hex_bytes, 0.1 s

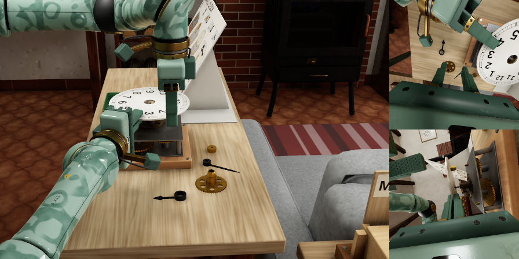R -116 401 841, 26 0 96, 0 100 0, 3. L -40 366 777, 1 100 0, -7 0 100, 36. Base. Camera 1304, 1 46 89, 100 -1 0

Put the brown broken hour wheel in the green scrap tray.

7D27BA7918067A77FBFFF8508EE798800800800ACC800800800
